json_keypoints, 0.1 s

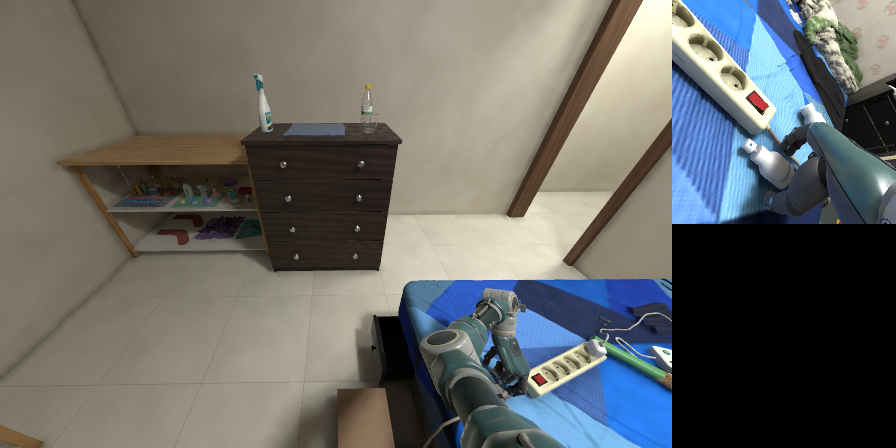R 302 -564 29, -2 22 -98, -99 -10 0, 60, tips 15 10 125, 23 84 126, 6 84 126, -10 41 66, -21 39 60. Base. Head -15 34. Camera 138 -28 767, 80 -21 -56, -26 -97 0
{"arm": {"points": [304.5, -590.3, 145.9, 342.0, -560.0, 28.9, 262.6, -568.0, 28.7], "thumb": [15.3, 9.6, 124.6], "index": [23.4, 84.2, 125.7], "middle": [6.3, 84.5, 125.6], "ring": [-9.7, 40.7, 66.3], "little": [-21.4, 38.7, 59.8]}, "base": [0.0, 0.0, 0.000], "head": [-0.262, 0.593]}

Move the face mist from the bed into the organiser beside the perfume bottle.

{"arm": {"points": [304.0, -589.4, 138.7, 341.8, -559.4, 21.8, 262.3, -567.5, 21.4], "thumb": [15.4, 9.7, 124.5], "index": [23.4, 84.0, 125.7], "middle": [6.2, 84.7, 125.7], "ring": [-9.8, 40.7, 66.4], "little": [-21.2, 38.6, 59.9]}}
